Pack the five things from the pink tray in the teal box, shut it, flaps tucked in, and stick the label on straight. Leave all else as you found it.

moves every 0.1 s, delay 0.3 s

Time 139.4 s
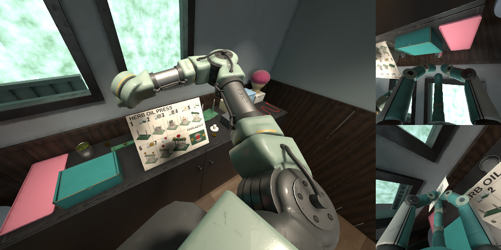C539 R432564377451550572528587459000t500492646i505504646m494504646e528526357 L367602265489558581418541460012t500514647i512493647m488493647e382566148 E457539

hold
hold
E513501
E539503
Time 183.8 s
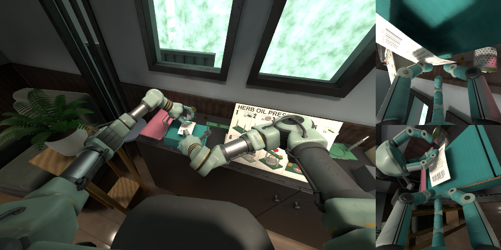C543 R497618353472550582516587452015t500484646i513508646m487508646e579567315 L503619391570569515437552557026t500521647i518489647m482490646e427586321 E506543

hold
hold
hold
Li499501500
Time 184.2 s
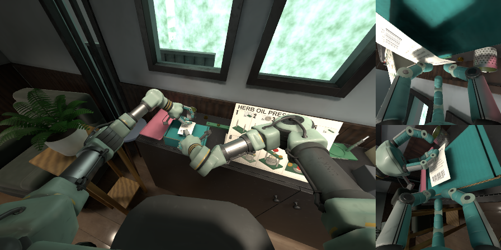C543 R497618353472550582516587452015t500484646i513508646m487508646e579567315 L503619391570569515437552557026t500521647i518489647m482490646e427586321 E506543

hold
hold
hold
hold
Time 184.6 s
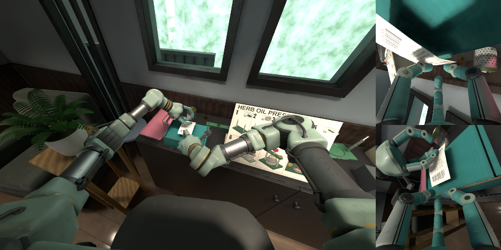C543 R497618353472550582516587452015t500484646i513508646m487508646e579567315 L503619391570569515437552557026t500521647i518489647m482490646e427586321 E506543

hold
hold
Li501500500
hold
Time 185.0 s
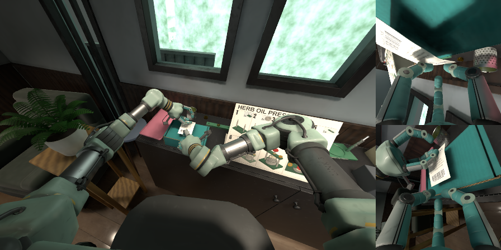C543 R497618353472550582516587452015t500484646i513508646m487508646e579567315 L503619391570569515437552557026t500521647i518490647m482490646e427586321 E506543

Li501499500
hold
hold
hold
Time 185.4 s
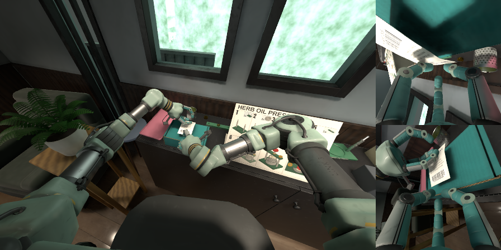C543 R497618353472550582516587452015t500484646i513508646m487508646e579567315 L503619391570569515437552557026t500521647i518490647m482490646e427586321 E506543

hold
hold
hold
hold
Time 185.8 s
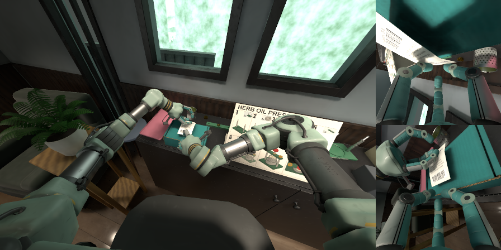C543 R497618353472550582516587452015t500484646i513508646m487508646e579567315 L503619391570569515437552557026t500521647i519489647m482490646e427586321 E506543

L501503499i499500500
L501507499
L501511499
L501511499
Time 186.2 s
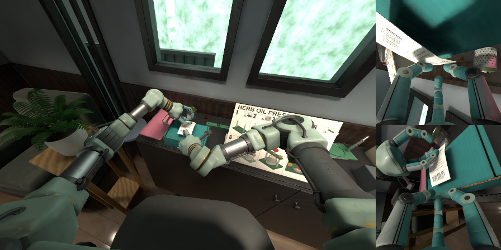C543 R497618353472550582516587452015t500484646i513508646m487508646e579567315 L503619392570569515437552557027t500521647i519489647m482490646e427586321 E506543

L500509499i500501500
L500507498
L500505498
L501504498
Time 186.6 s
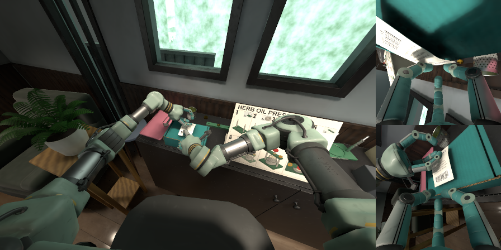C543 R497618353472550582516586452015t500484646i513508646m487508646e579567315 L503623392570569515437552557026t500521647i518489647m482490646e427588321 E506543

hold
hold
hold
hold
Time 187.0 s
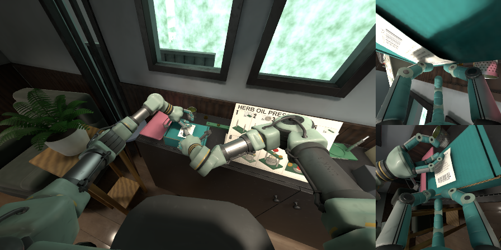C543 R497618353472550582516587452015t500484646i513508646m487508646e579567315 L503625392570569515437552557026t500521647i518490647m482490646e428589321 E506543

hold
Li500499500
hold
hold
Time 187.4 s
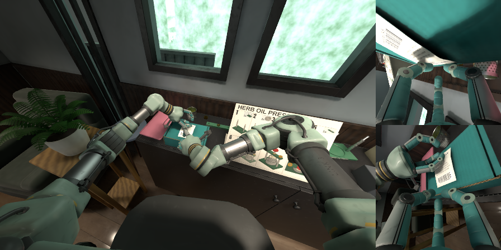C543 R497618353472550582516587452015t500484646i513508646m487508646e579567315 L503625392570569515437552557026t500521646i518490647m482490646e428589321 E506543

hold
hold
hold
hold
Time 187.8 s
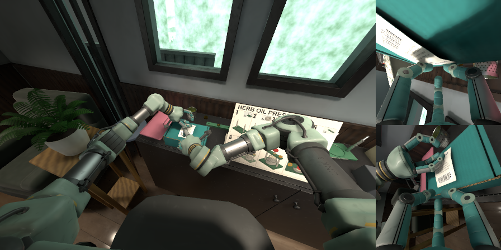C543 R497618353472550582516587452015t500484646i513508646m487508646e579567315 L503625392570569515437552557026t500521646i518489647m482490646e428589321 E506543

hold
hold
Li500501500
hold
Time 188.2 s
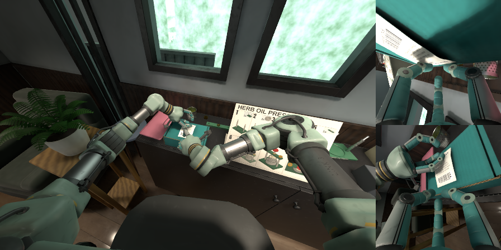C543 R497618353472550582516587452015t500484646i513508646m487508646e579567315 L503625392570569515437552557026t500521646i518489647m482490646e428589321 E506543

hold
hold
Lt500501501
hold
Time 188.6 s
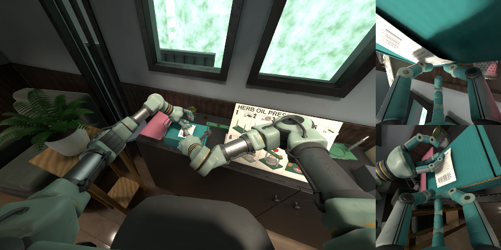C543 R497618353472550582516587452015t500484646i513508646m487508646e579567315 L503625392570569515437552557026t500521646i518490647m482490646e428589321 E506543

hold
hold
R500500508 L501499499498500501500i499499499
R500502517 L501499499496500502500t500502500
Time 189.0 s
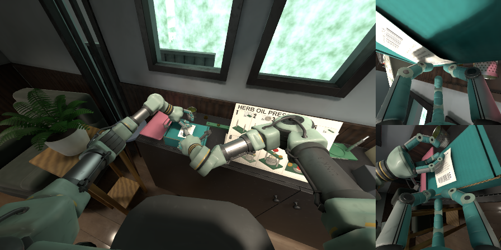C543 R497618353472550582516587452015t500484646i513508646m487508646e579567315 L503625392570569515436552557026t500521647i518490647m482490646e428589321 E506543

R499502525 L501498500494500502500
R499503527 L501499500493500502500
R499503527 L501498500492500502500i501500501
R499503526 L501498500493500502500
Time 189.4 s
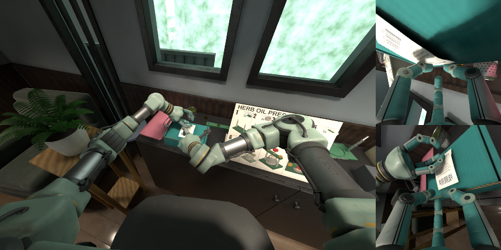C543 R497618357472550582516587452015t500484646i513508646m487508646e579567315 L503625392570571513436553556025t500520646i518489646m482490646e429589321 E506543

R499506523500501500500 L501498500493500502500
R500509519 L500498500493500502500
R500512512 L500498499495500502500t500503501
R501514507
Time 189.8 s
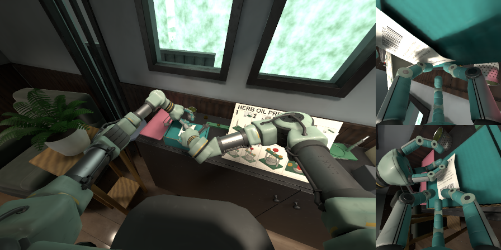C543 R496620366473550582516586452015t500484646i513508646m487508646e578565316 L503625392568573507435556551026t500520646i518489647m482490646e433585323 E506543

R501513503
R501512501 Lt500503502
R500509500
R500507499
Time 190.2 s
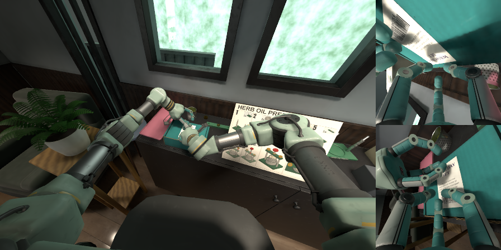C543 R496624370473550582515586452015t500484646i513508646m487508646e577567316 L503625392567574503434557548026t500521646i519489647m482490646e436582325 E506543

R500506499
R501506499 Lt500503501
hold
Ri500503501m499502501
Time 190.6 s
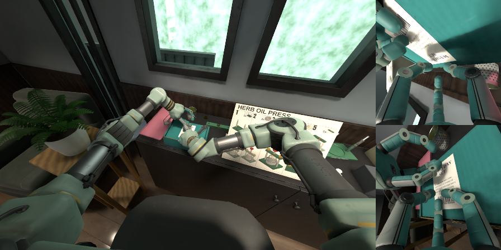C543 R496627371473550582515587452014t500484646i513507646m487507646e576570316 L503625392567574503434557548026t500521647i519489647m482490646e436582325 E506543

Ri500505501
Rm499504501
R500503500500500500500i501507502m499505501 Lt500503500
hold
Ri501508502m499506502
Ri501508502m499506502 L501499500t500502501
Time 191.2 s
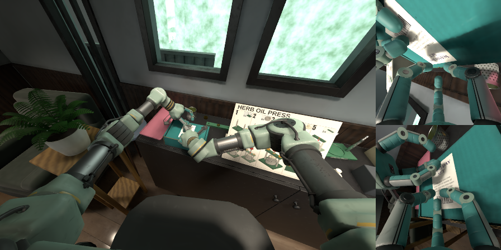C543 R496628371473550583516587453013t500484646i513504646m487505646e576570316 L503625393567574503434557548027t500521647i519489647m482490646e437582326 E506543

Ri501509502m499507502 L501499502
Ri501509502 L502498505
Ri501510502 L502497507
Rm498507502 L503496507
L503496507
Ri501511501m498508502 L503495508t500501500
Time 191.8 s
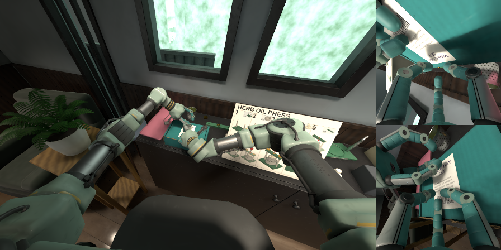C543 R496628371473550583516587453014t500484646i513505646m487506646e576570316 L503625393567574503434557548026t500521646i519489647m482490646e438582326 E506543

L503494508t500499500
Ri501511502 L503493508t500498499
L503493507
L502494505
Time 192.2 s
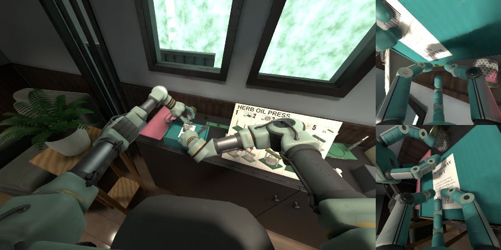C543 R496628371473549583516587453014t500484646i513506646m487506646e576570316 L504624397567574503434557548028t500523647i519489647m482490646e443578327 E506543

Ri501511502m497508503
Ri501511502 L500498499
hold
Ri501511502
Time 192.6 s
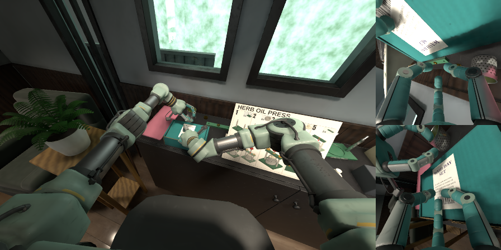C543 R496627371473549583516587453014t500484646i513507646m487507646e576570316 L505622400567574503434557548027t500521646i519489647m482490646e451572329 E506543

hold
L499497497t500505500i504498500m496497500
R501505499 L497490498502499501500t500513500i511494500m489493500
R501504499i501512502m497508502 L494481498503497503500t500520500i518490500m482489500
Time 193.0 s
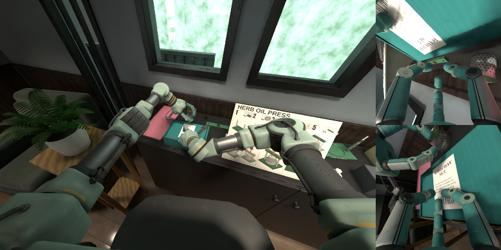C543 R496627371473549583516587453014t500484646i513507646m487507647e576570316 L505622400567574503434557548026t500521646i519489647m482490646e453570329 E506543

R501503499 L490476498505496504500t500517500
R501502499m497508502 L489473498505495504500
R501501499 L487466499507494505500
R501499498 L485456501509493506500m498499500
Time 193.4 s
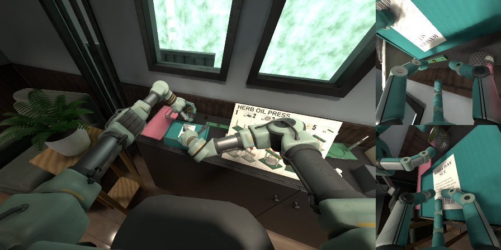C543 R496627371473549583516587453015t500484646i513508646m487508647e576570316 L504619401565576506432555548055t500537647i530482647m470482647e449572329 E506543

R501497498i502510502m497506502 L482447502511492508500
R500495498i503508502 L480444502511491508500
R501493499498500500500m498503501 L480442502511491509500
R501491501496500499500m498501501 L480443502511491509500
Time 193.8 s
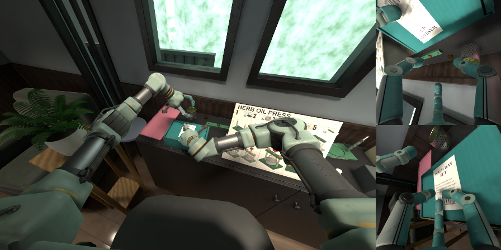C543 R496627371473549583516587453017t500484646i512510647m486511647e576570316 L500607401559579517425546547070t500543646i537479647m463479646e436572328 E506543

R502491502i501504501m500497499 L485455502509493507500
Ri501499500m502495498 L491473501
Ri499493499m502495498
Ri499491498
